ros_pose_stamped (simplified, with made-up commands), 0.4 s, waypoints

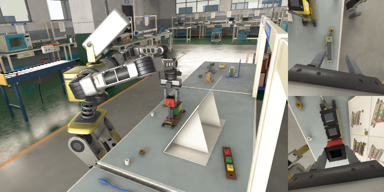R 442 75 161, 0 0 -100, 94 -34 0, 54. L 380 370 192, 0 0 -100, -87 50 0, 64. Base. Camera 467 -997 612, -16 91 -37, 99 15 -6
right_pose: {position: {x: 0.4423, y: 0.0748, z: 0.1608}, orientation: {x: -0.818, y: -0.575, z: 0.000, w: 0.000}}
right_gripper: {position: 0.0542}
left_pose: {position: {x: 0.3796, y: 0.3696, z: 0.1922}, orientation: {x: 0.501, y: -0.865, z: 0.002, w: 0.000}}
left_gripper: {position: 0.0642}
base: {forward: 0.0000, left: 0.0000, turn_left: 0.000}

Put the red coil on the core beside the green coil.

right_pose: {position: {x: 0.4417, y: 0.0742, z: 0.1491}, orientation: {x: -0.819, y: -0.574, z: -0.001, w: 0.000}}
right_gripper: {position: 0.0442}
left_pose: {position: {x: 0.3794, y: 0.3693, z: 0.1921}, orientation: {x: 0.501, y: -0.865, z: 0.002, w: 0.000}}
